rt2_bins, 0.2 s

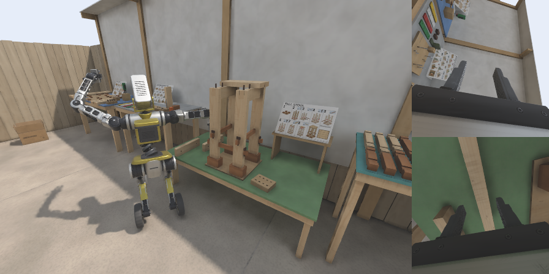R 294 -684 184, 0 0 -100, -87 -49 0, 59. L 574 341 808, 99 -15 6, -5 2 100, 52. Base. Camera -1368 16 870, 87 -32 -38, -36 -93 -1

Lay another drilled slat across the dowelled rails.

0 128 128 105 128 128 128 118 128 128 128 128 128 128 135 128 128 128
